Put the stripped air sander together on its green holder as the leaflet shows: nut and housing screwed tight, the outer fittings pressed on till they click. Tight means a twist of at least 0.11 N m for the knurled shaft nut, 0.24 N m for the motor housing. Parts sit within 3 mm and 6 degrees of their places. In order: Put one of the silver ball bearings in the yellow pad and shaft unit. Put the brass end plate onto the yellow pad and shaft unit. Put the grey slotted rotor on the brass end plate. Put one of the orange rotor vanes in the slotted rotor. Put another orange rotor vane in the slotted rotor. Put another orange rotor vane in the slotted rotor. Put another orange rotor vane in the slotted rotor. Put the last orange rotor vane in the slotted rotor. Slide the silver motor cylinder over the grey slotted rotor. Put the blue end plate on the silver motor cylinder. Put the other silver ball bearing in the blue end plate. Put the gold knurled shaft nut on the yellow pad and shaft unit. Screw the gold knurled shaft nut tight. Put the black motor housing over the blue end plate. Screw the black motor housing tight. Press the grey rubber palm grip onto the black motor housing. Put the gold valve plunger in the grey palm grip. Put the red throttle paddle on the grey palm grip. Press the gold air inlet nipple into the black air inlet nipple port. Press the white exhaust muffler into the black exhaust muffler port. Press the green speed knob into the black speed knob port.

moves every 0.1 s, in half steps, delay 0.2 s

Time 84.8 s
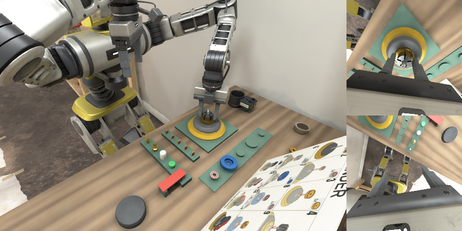C539 R471556376500600500484500401092e441519313 L532611386500600500594500467044e550533452

L489444498500504500500e491470503
L468448492500512500500e489470491
L443474488502522499500
L419510481502530499500
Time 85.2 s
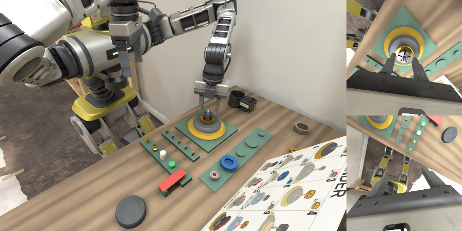C539 R471556376500600500484500401092e441519313 L531604386500600499594500466044e549529453

L407534477500534500470
L403540476500536500500
L406538478499536503500e479508421
L410538478499534503500
